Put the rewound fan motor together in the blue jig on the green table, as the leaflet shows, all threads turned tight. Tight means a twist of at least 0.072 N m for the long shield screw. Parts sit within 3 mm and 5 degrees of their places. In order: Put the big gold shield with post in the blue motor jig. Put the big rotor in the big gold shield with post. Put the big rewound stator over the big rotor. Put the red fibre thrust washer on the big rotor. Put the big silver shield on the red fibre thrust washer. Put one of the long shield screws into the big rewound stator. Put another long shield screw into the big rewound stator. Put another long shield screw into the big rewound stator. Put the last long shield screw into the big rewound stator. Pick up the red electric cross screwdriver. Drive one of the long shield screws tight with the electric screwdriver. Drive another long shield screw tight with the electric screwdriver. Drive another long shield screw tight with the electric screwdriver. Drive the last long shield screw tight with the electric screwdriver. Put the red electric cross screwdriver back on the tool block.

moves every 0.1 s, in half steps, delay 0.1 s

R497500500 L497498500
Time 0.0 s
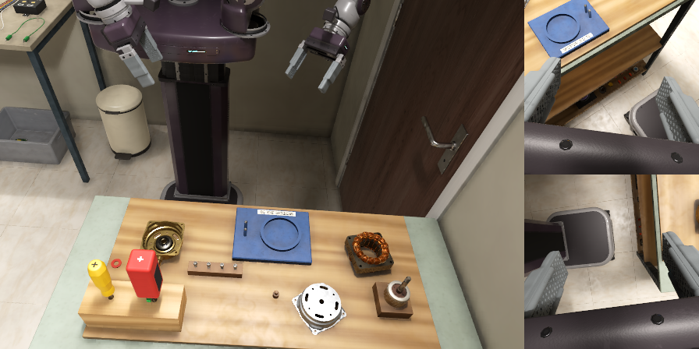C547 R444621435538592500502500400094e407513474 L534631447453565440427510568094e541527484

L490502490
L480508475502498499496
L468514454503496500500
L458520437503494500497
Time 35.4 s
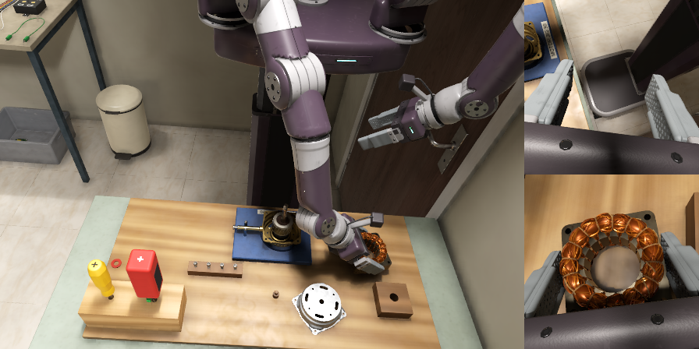C547 R576692366570570513519500402091e519592390 L568638411438571532545499589072e604527391

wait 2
R498488504
R498472504
R500458500
R500458500
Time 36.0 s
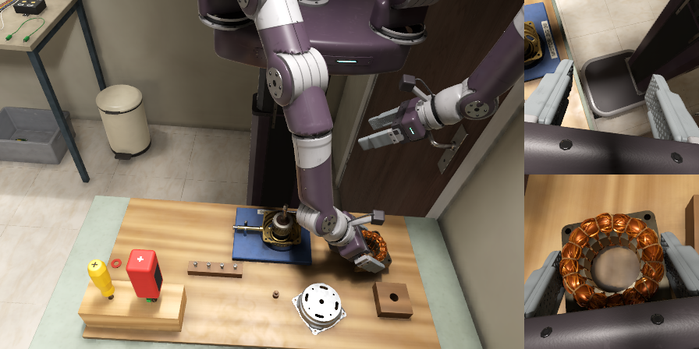C547 R576689367569571513519500402091e519589390 L568638410438571532545499589072e604527391

R498466501
hold
hold
hold
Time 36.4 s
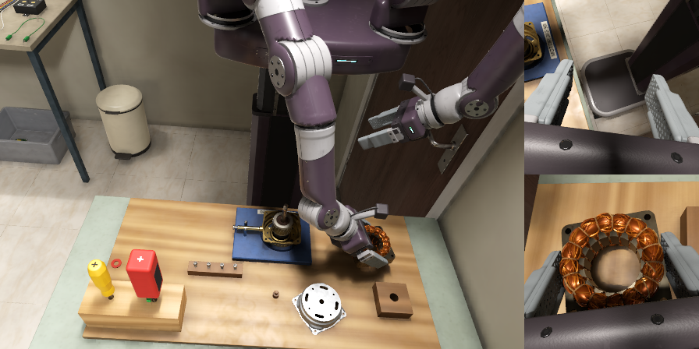C547 R576685367569571513519500402091e520584389 L568638411438571532545499589072e604527391

R491472501
R479450505499502498500
R458436513499506498500
R436430520502508499500
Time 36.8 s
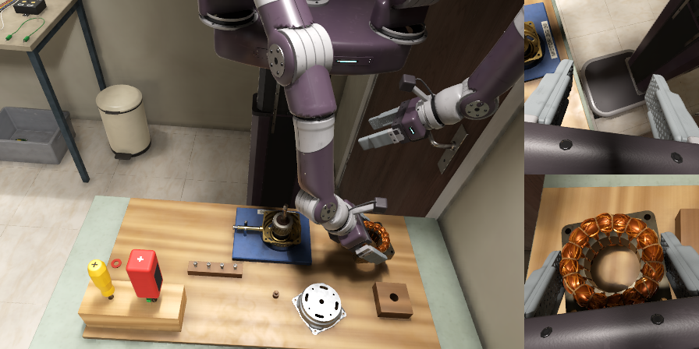C547 R574680367570571512518499402091e519578389 L568638410438571532545499589072e604527391

R424428521502508499500
R423428522500506497500
R423428522500508497500
R423430522502508499500
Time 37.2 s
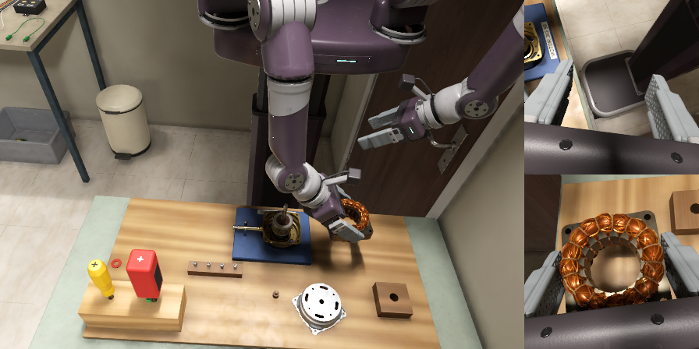C547 R559666371571570508511499401091e510560389 L568638411438571532545499589072e604527391

R423430522502508499500
R423428522500508500500
R421430523500508500500
R421438523500508497500
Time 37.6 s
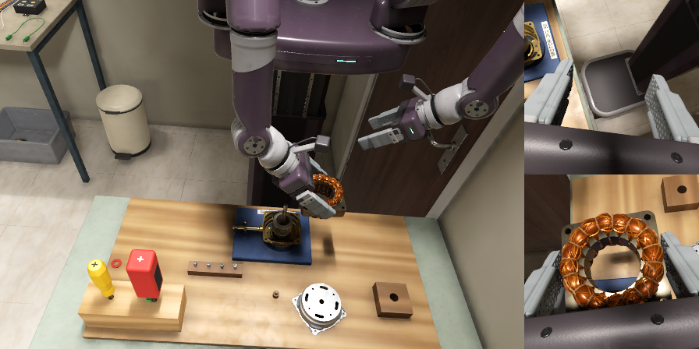C547 R540649375571571502504499400091e497544392 L568638411438571532545499589072e605527391

R427474522500508497500
R438514519502506499500
R460550513
R485572506500502500500
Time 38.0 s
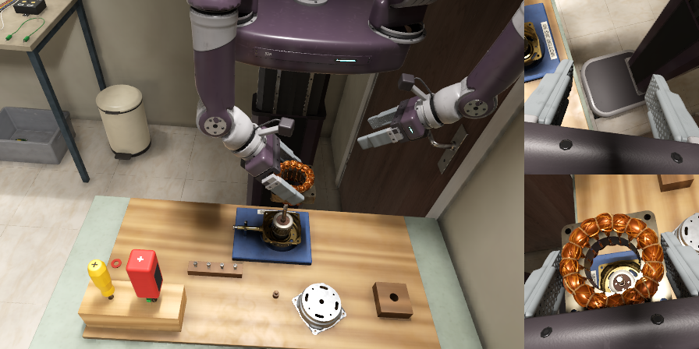C547 R526647379572570499499500400091e485538395 L568638411438571532545499589072e605527391

R496582505
R499576506
R497560507
R495542506
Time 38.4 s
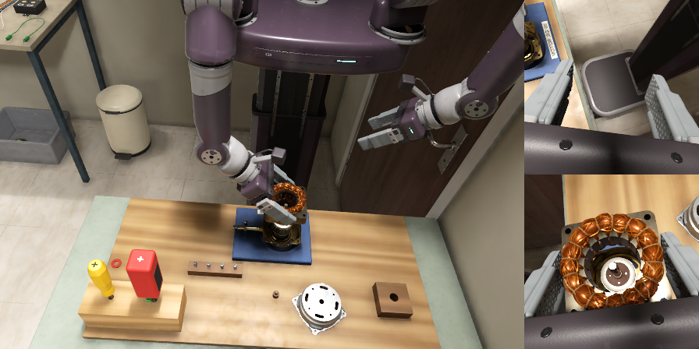C547 R525665379572570498498500400091e484555391 L568638410438571532545499589072e604527391

R496518505
R498502504
hold
R498494504
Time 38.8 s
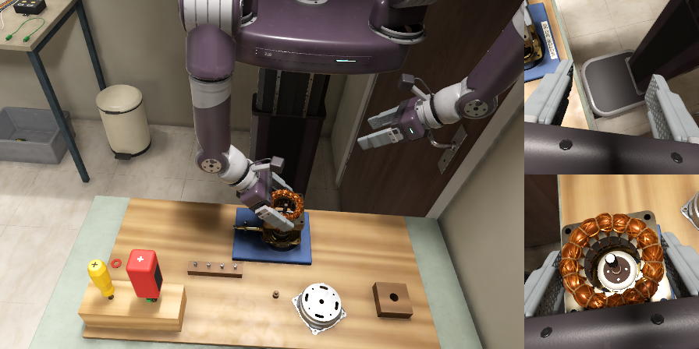C547 R525670379571570498498500400091e484561390 L568638411438571532545499589072e605527391

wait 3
R501498502
R503500500
R501502502
R500504503
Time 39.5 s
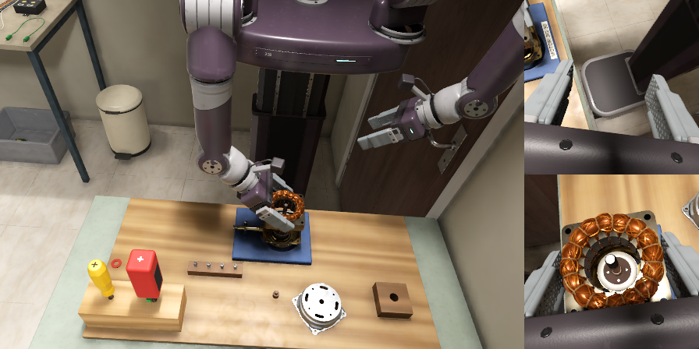C547 R526671379571570498498500400091e484562390 L568638411438571532545499589072e605527391

R498504504
R497504502
R498504501
R498504501
